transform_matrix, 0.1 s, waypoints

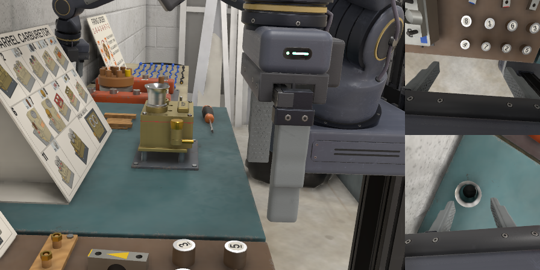R 683 -366 872, 13 -19 -97, -83 -56 0, 60. L 260 587 989, 0 0 -100, 0 -100 0, 110. Base. Camera 331 936 1128, -4 -95 -30, -100 3 5
right matrix: 0.544 -0.830 0.126 0.683 -0.807 -0.558 -0.194 -0.366 0.231 0.004 -0.973 0.872; gripper: 0.060
left matrix: 1.000 0.000 -0.001 0.260 0.000 -1.000 -0.001 0.587 -0.001 0.001 -1.000 0.989; gripper: 0.110
base: 0.000 0.000 0.000

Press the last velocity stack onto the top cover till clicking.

right matrix: 0.487 -0.865 0.118 0.696 -0.841 -0.501 -0.205 -0.374 0.236 0.001 -0.972 0.867
left matrix: 1.000 0.000 -0.001 0.260 0.000 -1.000 0.000 0.587 -0.001 0.000 -1.000 0.989
